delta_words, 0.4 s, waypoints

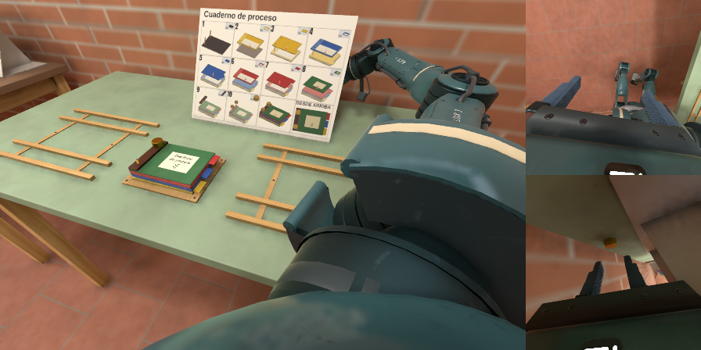R 178 298 754, -66 58 47, -59 0 -81, 38. L -390 33 -149, 0 100 0, 59 0 81, 110. Base. Head -54 43. Camera 355, 0 68 73, 100 0 0

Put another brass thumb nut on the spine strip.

R left 20 down 34 away 15 tipaway 0 L right 0 B500500500
